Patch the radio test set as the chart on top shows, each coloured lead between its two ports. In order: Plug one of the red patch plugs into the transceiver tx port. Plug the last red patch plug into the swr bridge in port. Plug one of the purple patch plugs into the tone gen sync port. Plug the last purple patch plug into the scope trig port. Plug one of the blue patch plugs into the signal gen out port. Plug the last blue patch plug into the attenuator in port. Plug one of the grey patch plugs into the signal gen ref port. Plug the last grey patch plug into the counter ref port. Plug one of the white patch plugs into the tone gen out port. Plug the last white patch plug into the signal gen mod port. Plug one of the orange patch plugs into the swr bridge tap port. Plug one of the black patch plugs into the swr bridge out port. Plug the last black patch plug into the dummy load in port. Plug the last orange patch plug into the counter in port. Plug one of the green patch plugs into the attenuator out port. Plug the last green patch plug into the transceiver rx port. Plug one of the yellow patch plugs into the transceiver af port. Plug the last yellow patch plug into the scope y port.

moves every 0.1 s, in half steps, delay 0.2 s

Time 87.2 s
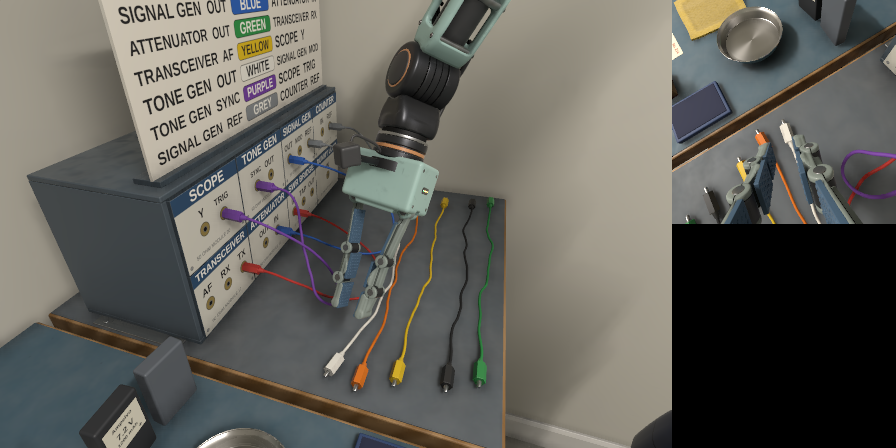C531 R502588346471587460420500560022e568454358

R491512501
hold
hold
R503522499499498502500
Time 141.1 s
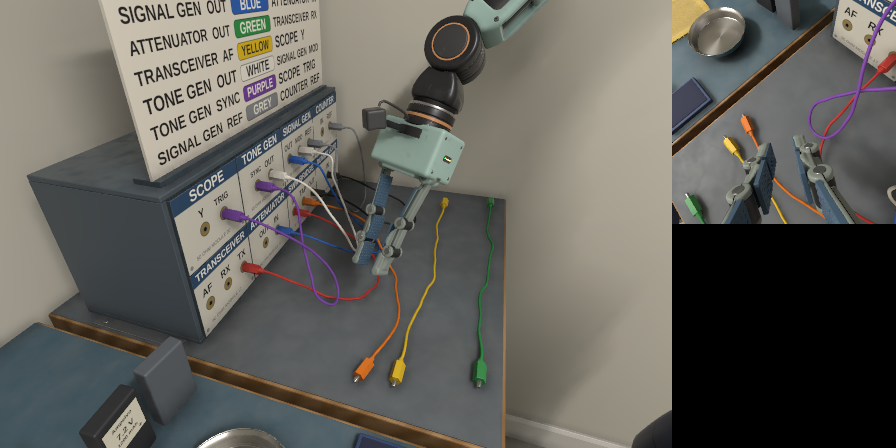C531 R509581360463586466432500573022e600461382

R490552445500480500500
R494544475500488500500
R500526489
R501506498500498500500
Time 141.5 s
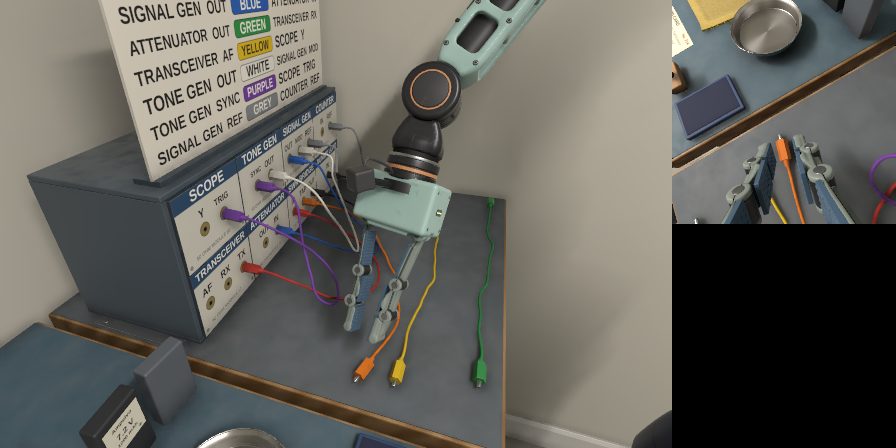C531 R506592342471587459419500558022e587467383

hold
hold
hold
R500504500
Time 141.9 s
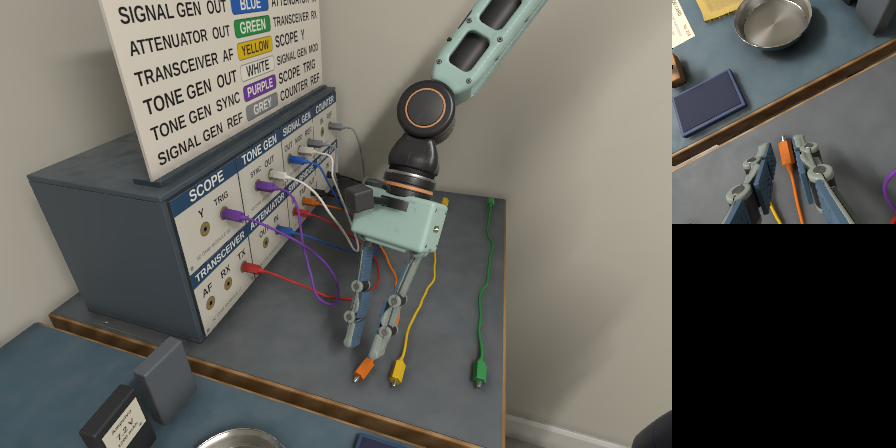C531 R506595340472587458417500556022e584470384

R500524500500504500500
R500546500502506501500
R501548498
R500536500500502500478
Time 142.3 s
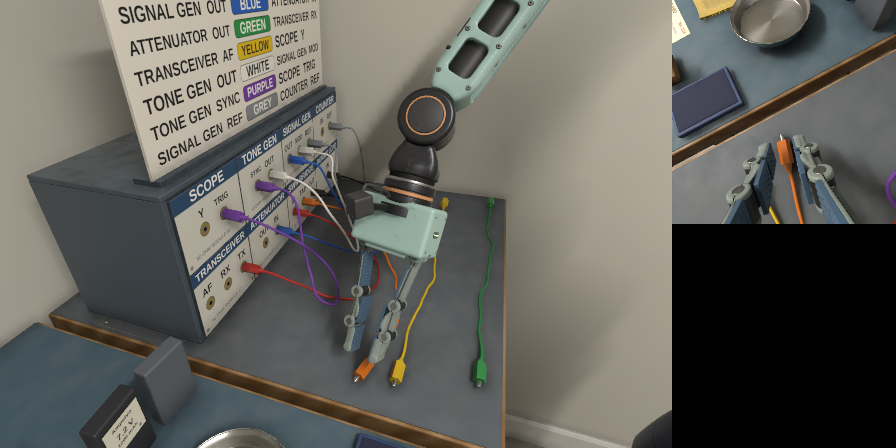C531 R506598340471587459418500557022e584471384

R499520502
R499510502
R499510502502500501500
hold
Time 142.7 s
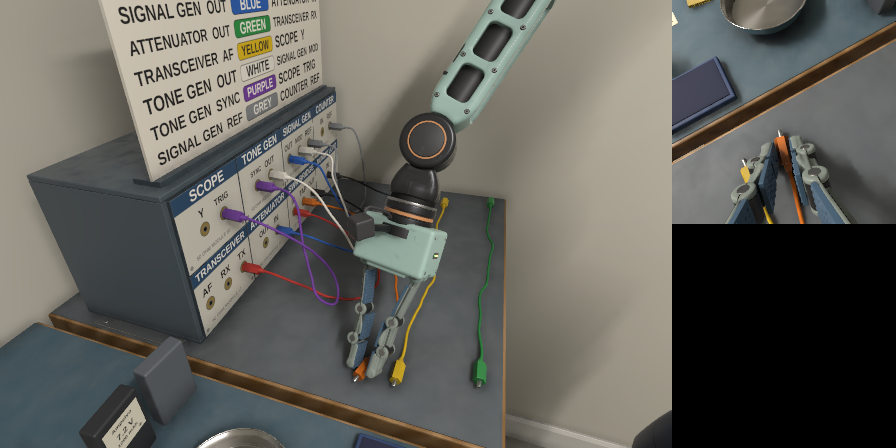C531 R506604340471586459419500558015e580476386

hold
R499504504
R504480512500504500500
R513450524500508500500
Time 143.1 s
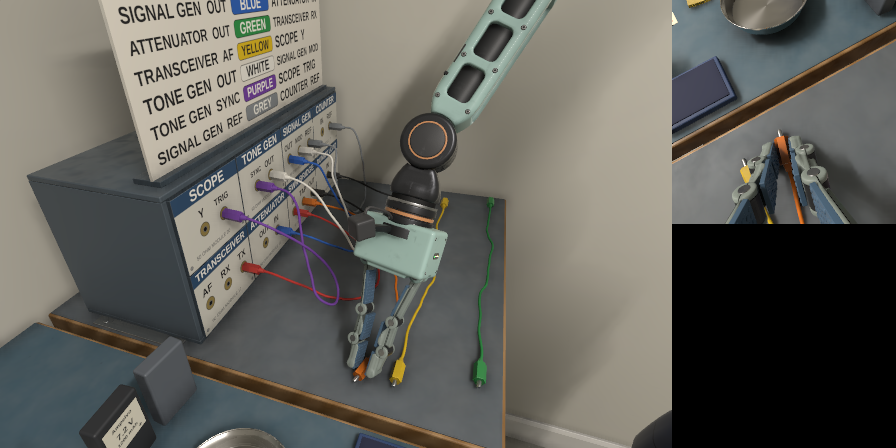C531 R506604340470586459419500558014e581475386

R525422537500516500500
R534412553500524500500
R539418568498530499500
R542426582498534499500
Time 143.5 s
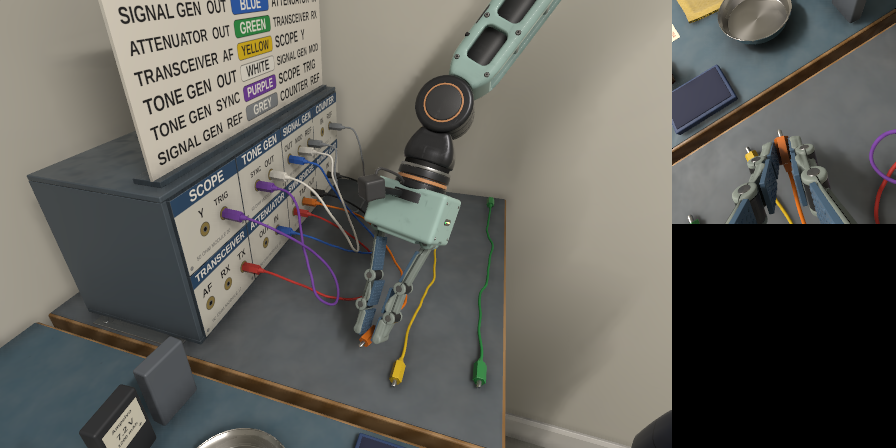C531 R510592347467587463425499566014e589467384

R540438589498534499500
R536446592500534500500
R534452598499536502500
R535456602499538502500
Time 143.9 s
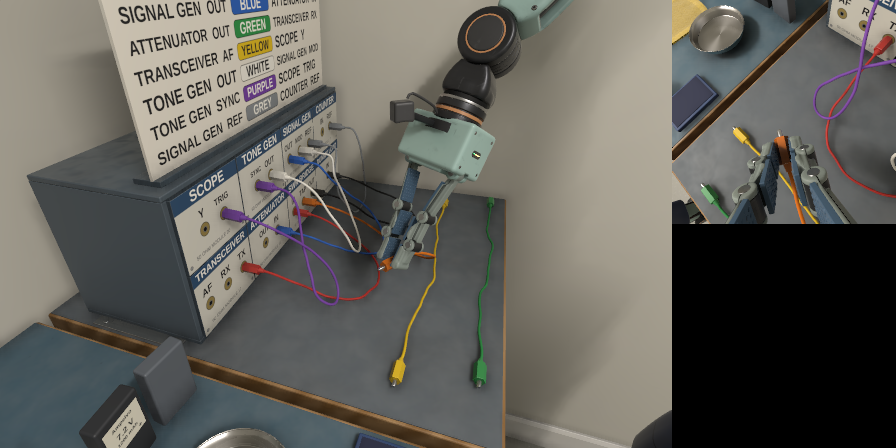C531 R518576365459587472443500582014e609455378

R532462604500538500500
R528466608501538498500
R522470608500536500500
R519472611500536500500
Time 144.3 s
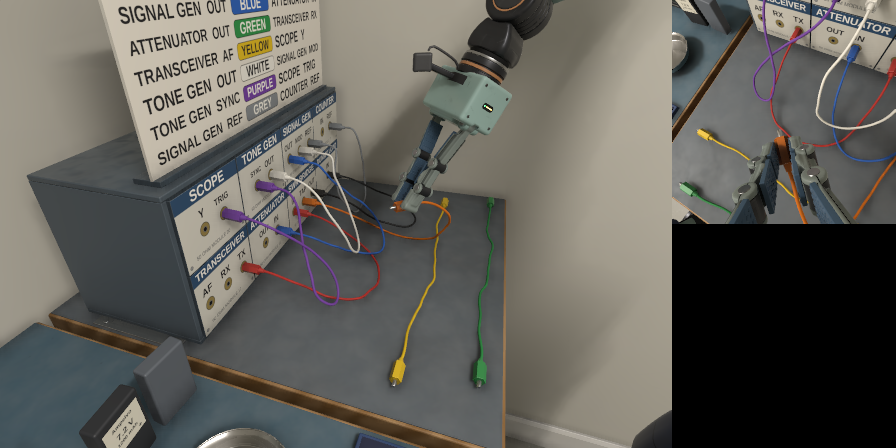C531 R526567387452586484469500595014e621450372

R512476611500536500500
R506482611502534501500
R497486612502532501500
R491490612503530499500
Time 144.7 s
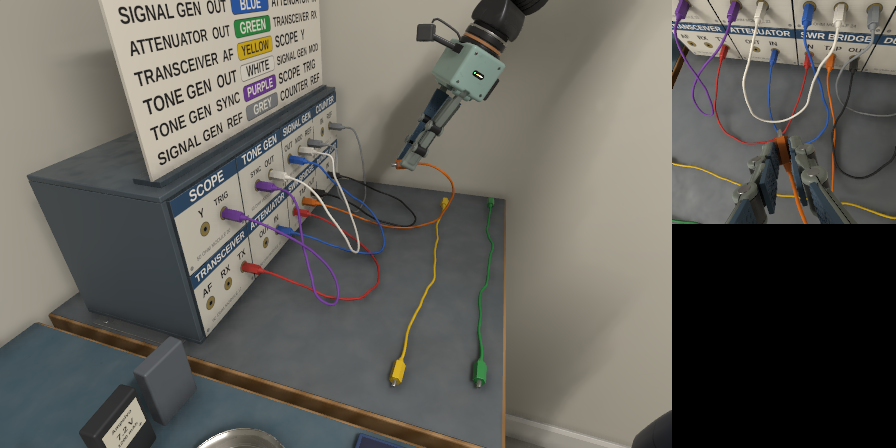C531 R529561412450586497495501600014e622449371

R484494613503528499500
R476498611502526501500
R459506604502526501500
R442516594502524501500
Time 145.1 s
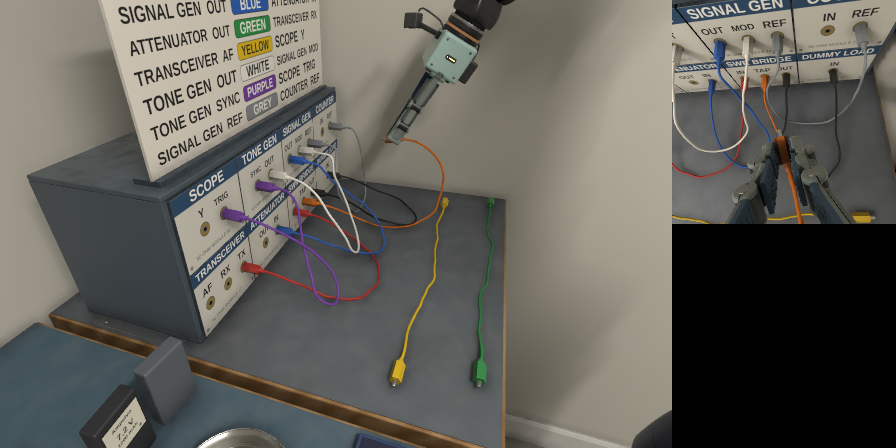C531 R526560436451587508517501599014e616453376

R424524574503520499500
R415526556503516499500
R424520538504510501500
R443512522
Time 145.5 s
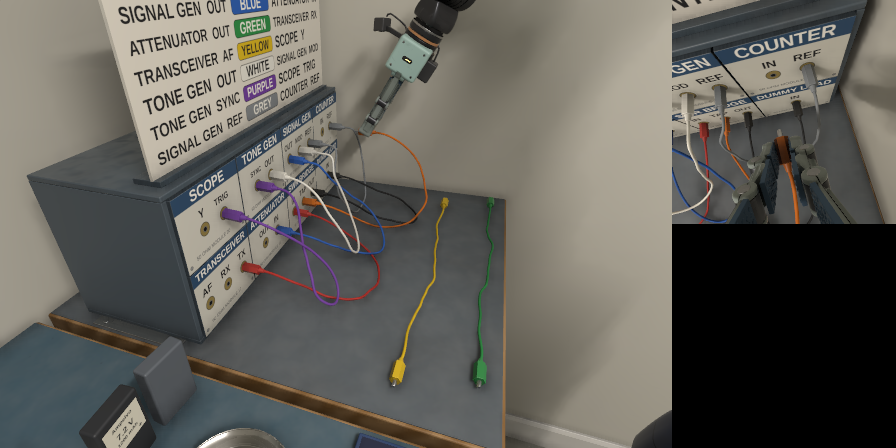C531 R513563455453587515533501595014e602463384

R471504509502502501500
hold
hold
R500500500
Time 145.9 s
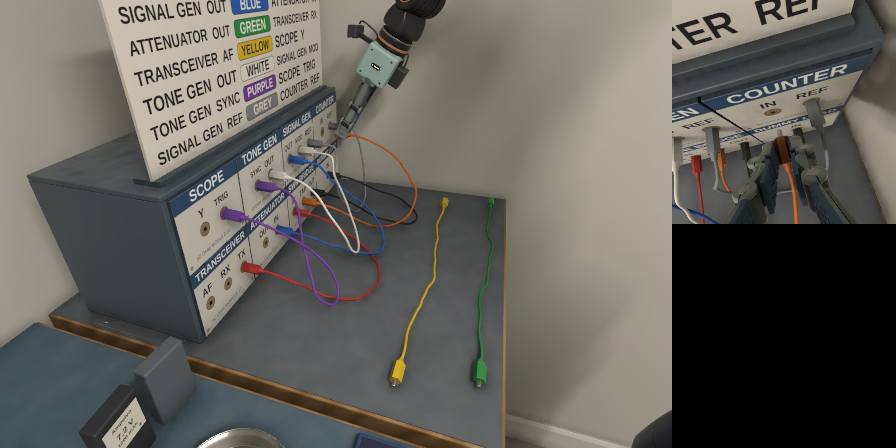C531 R503566459453587518536500593014e591471387

hold
R498500499
R489498502
R478496507
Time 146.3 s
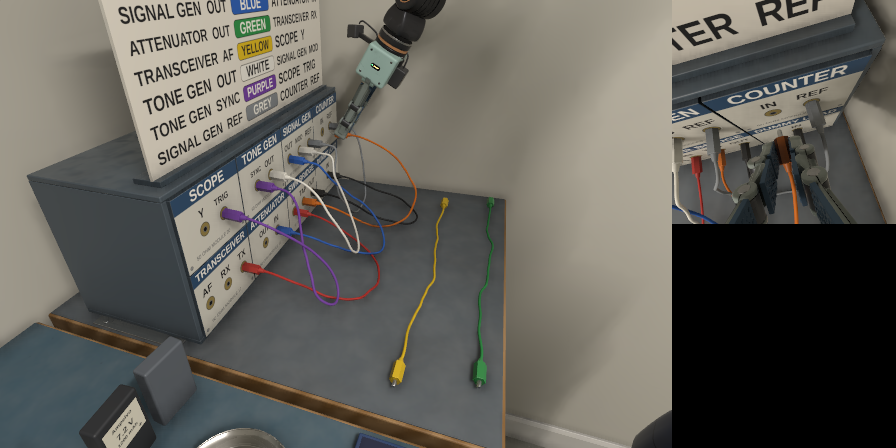C531 R503566459453587518536500593014e591471387

R476498508
R483500506501502503500
R483500506
R482498508
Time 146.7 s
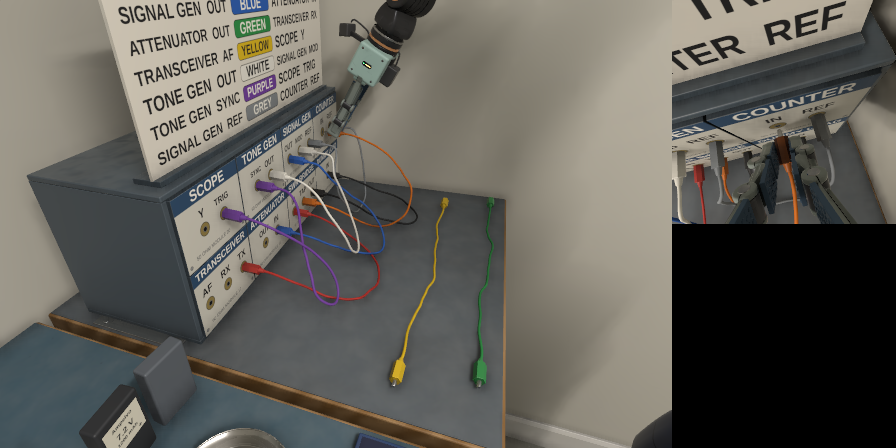C531 R499565460453587518536500593014e588473387

R477498511501500503500
R470498512504500506500
R467498514505500508500
R465498515
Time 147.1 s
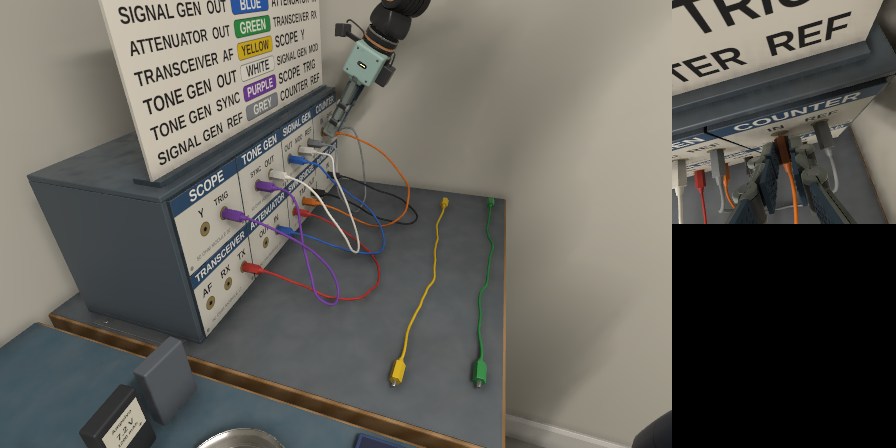C531 R497565461453587518536501593014e586475388

hold
R474498512
R489498507502502505500
R504498501502502501500
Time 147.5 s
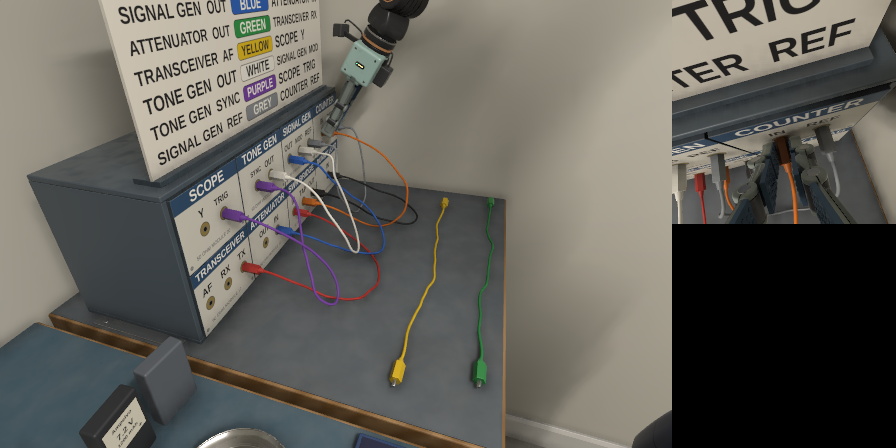C531 R496565462453586518536501593014e585477388

R507498498
hold
hold
R502498501
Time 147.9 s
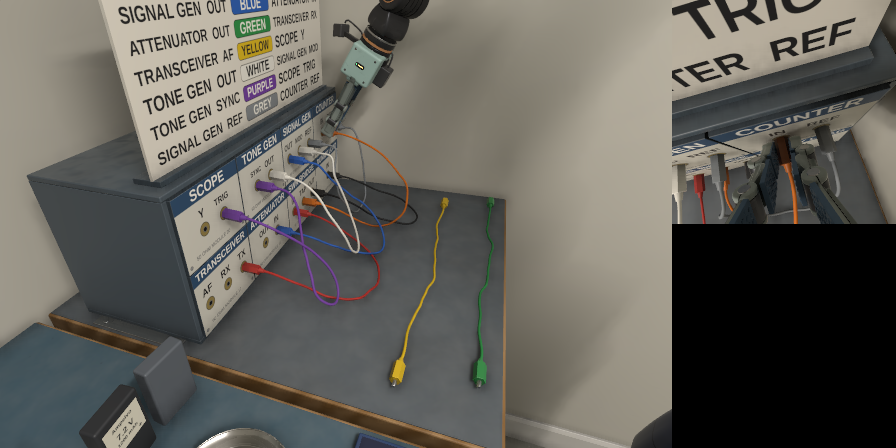C531 R496565462453586519537500593014e586474387

hold
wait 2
R500500500
hold
hold
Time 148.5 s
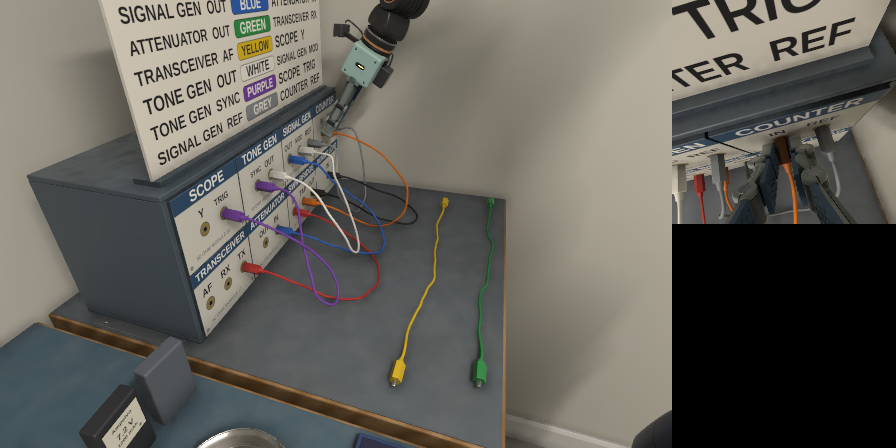C531 R496565462452586519536500593014e586475387

hold
R502500501500500500510
R502500501500500500508
hold
hold
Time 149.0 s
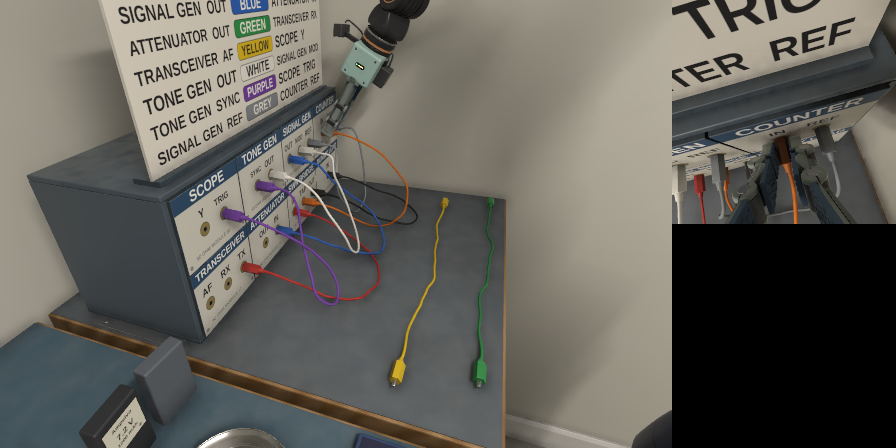C531 R496565462452586519537500593015e586475387

hold
R514486492
R538462484
R561438478
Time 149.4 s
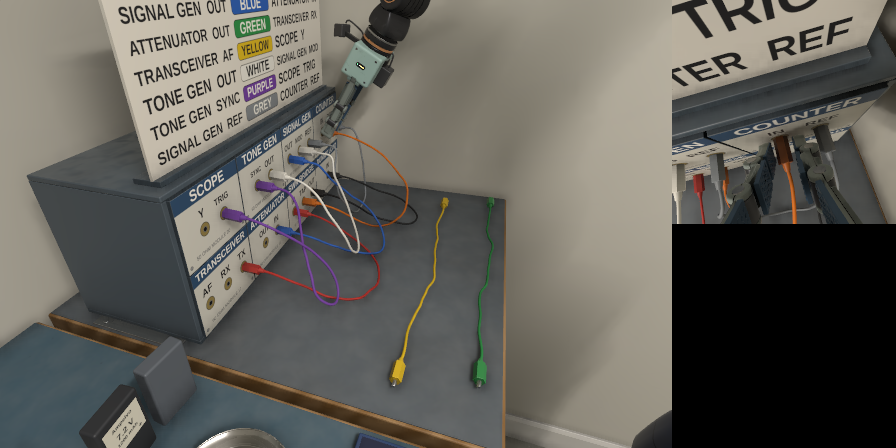C531 R496565462453586519537500593022e586475387

R581426470
R595436467500512500500
R606458467498532499500
R611490471498548499500
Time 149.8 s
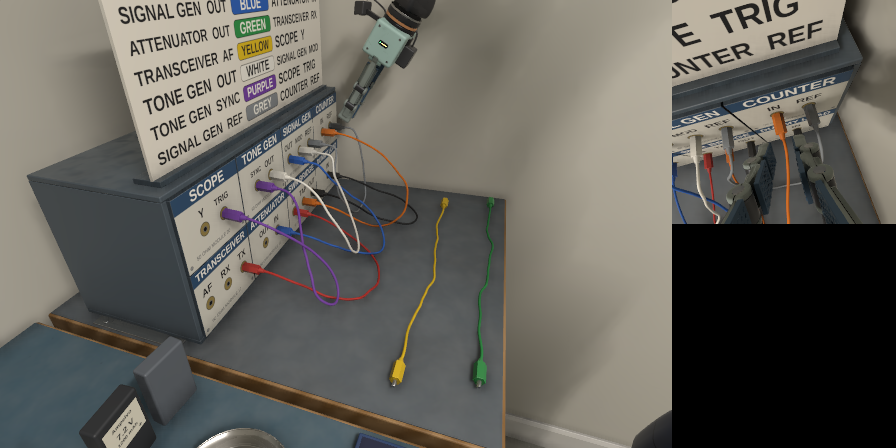C531 R508554457452586519537499593022e596462382

R611522477498556499500
R604544485498558499500
R596552488498558499500
R586556491498558499500
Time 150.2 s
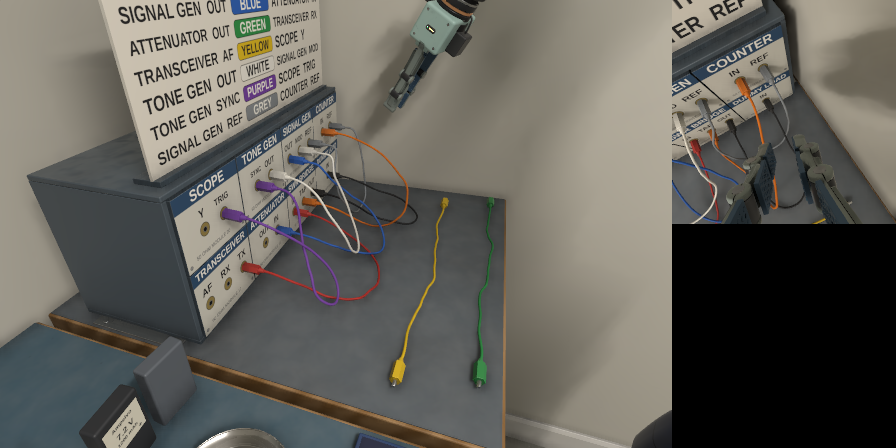C531 R532551451460586533564500577022e604445366

R582560492498558499500
R577562494499558497500
R579566495499558497500
R576566496499558497500
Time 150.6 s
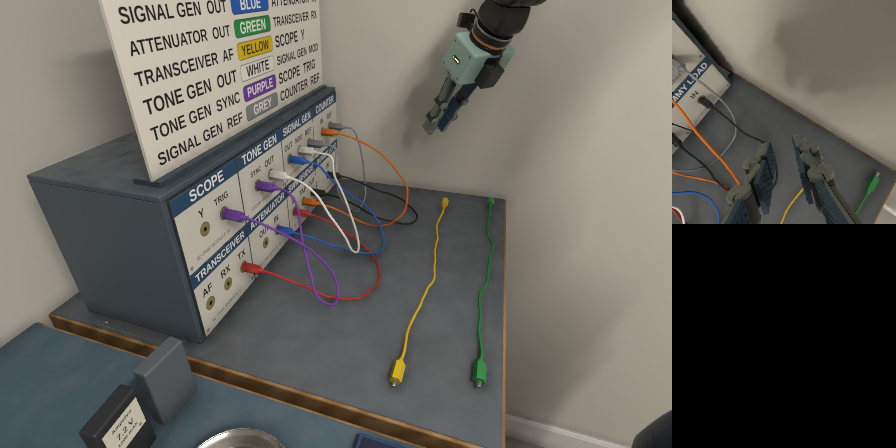C531 R552563449478586546591501542022e595442359

R581570496499558497500
R578574497501556498500
R578580497501552498500
R563574498501542498500
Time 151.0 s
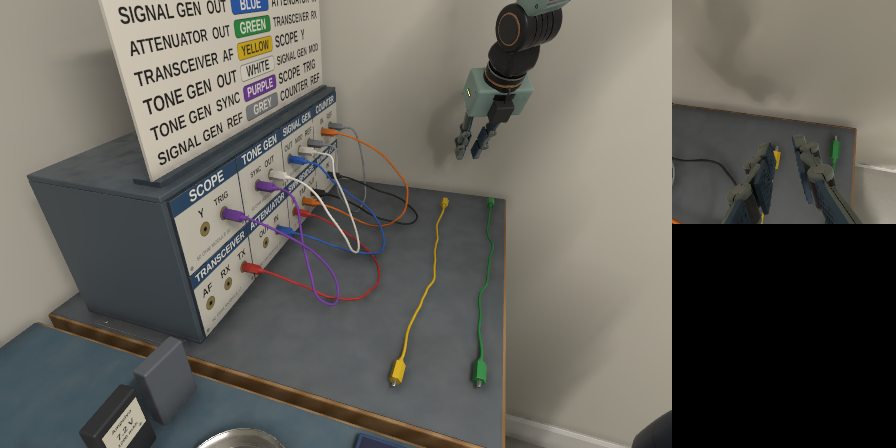C531 R569578448500587550600501500022e576448358

R543564499500532500500
R520538499500518500500
R507516498
hold
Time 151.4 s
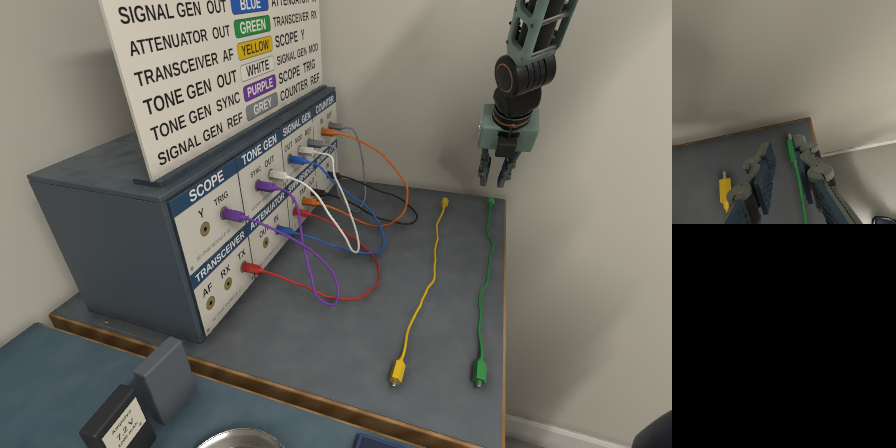C531 R583594447516587547595501468022e564461363

hold
R500504500
R497526501
R495546502
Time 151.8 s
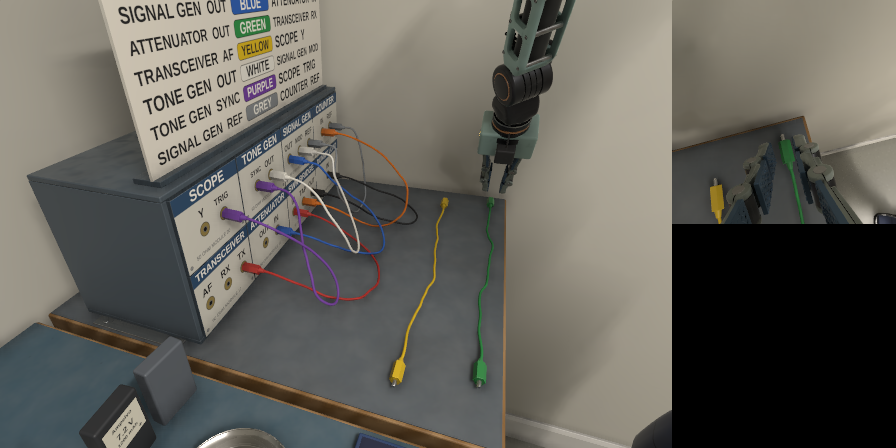C531 R584596447517587547594500465022e562463364

R497550501
R499536502501500498478
R500520500
hold
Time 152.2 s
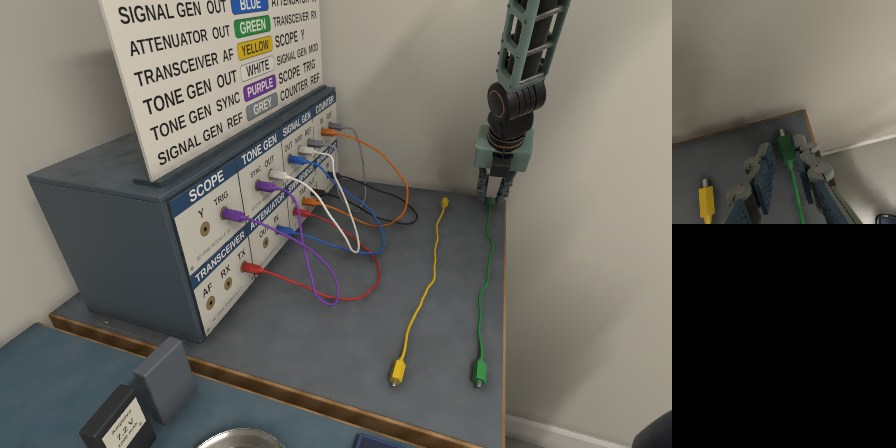C531 R583603447518587547594500465022e560468368

hold
hold
hold
R500502500
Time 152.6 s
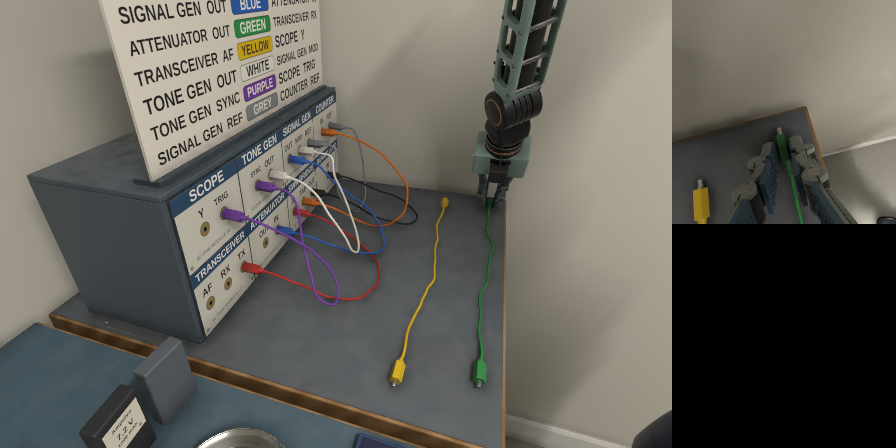C531 R583605447518586547594500465015e559471368

R489478502497496501500
R472448507497490501500
R448426513500478500500
R427418518500466500500
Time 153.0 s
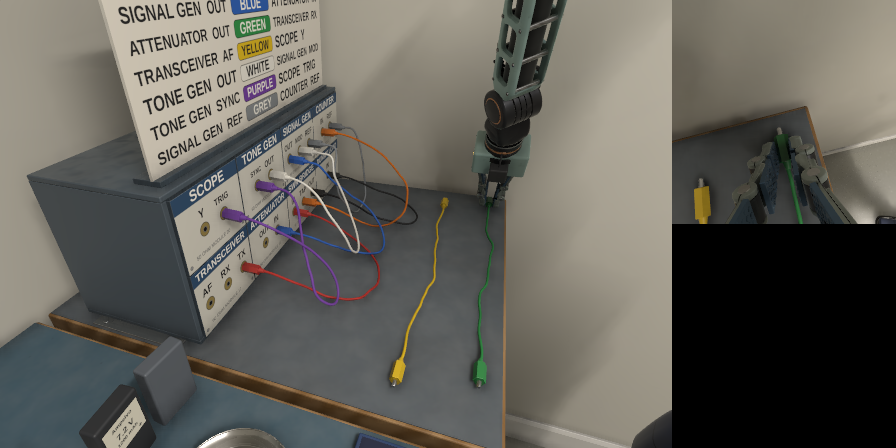C531 R582604448517587547594500466014e560469367

R422414516500460500500
R426408509500456500500
R430408493500456500500
R428410480500454500500
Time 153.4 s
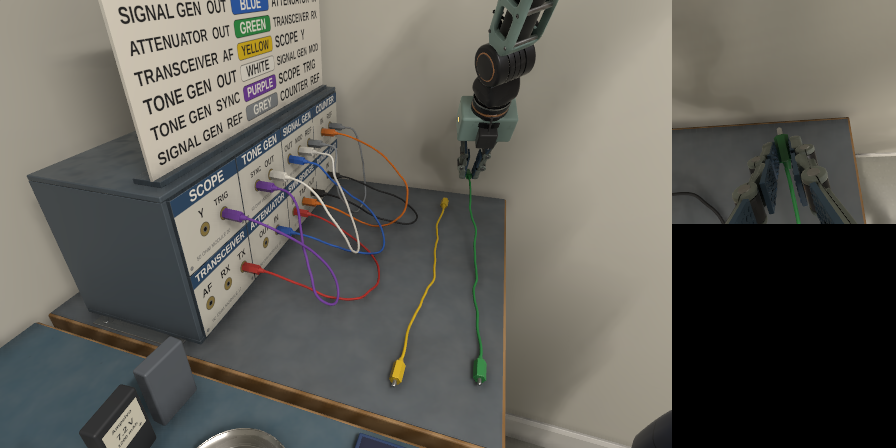C531 R568586451506587549599500488014e566457360

R427418462500454500500
R429426450497456501500
R429434438497456501500
R428442429500456500500
